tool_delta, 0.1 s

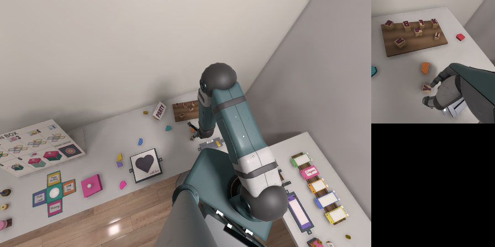R 52 927 264, -51 82 -25, 56 54 63, 17, tips 15 24 125, 16 69 125, 6 43 74. Base. Head 31 69. Camera 984, 0 93 36, 100 0 0

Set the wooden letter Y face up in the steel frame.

R498499502490505472501t500500500i500501500m500500500 B500500500
